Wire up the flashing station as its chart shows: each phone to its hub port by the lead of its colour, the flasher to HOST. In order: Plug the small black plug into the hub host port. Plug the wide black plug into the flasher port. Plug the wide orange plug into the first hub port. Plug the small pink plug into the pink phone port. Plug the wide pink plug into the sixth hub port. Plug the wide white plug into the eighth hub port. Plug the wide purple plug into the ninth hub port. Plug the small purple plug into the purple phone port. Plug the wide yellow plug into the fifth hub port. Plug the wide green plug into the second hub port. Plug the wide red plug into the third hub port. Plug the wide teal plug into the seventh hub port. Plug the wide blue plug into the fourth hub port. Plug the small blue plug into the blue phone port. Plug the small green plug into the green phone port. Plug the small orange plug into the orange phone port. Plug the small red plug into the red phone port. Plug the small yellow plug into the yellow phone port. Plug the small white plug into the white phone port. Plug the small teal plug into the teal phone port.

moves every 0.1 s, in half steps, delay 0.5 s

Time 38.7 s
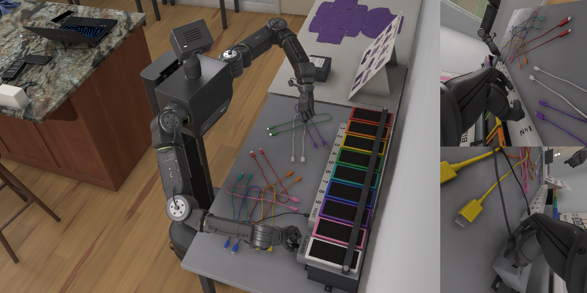C545 R528834452553581475535505593004t517527591i515551593m505538552r491537547l481535543e434793472 L558804583531594486541500591015t514480590i514441591m505463562r492466555l482467550e535755679

R511500496496500502500
R508504496504500498500
hold
R504502498501500498500
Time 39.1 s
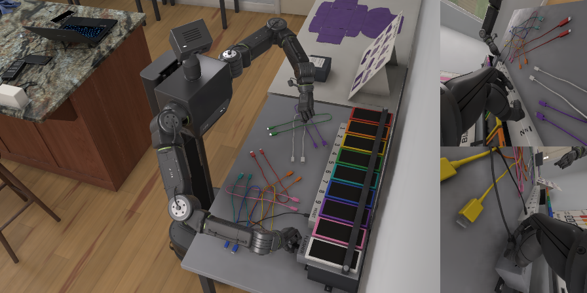C545 R529834452554582479535501594004t517528590i515551593m505538552r491537547l481535543e435793472 L557804583531594486541500591015t514480590i514441591m505463562r492466555l482467550e535755679

hold
hold
R503502500t500520487i505479486
R503500500t499508496i501492496
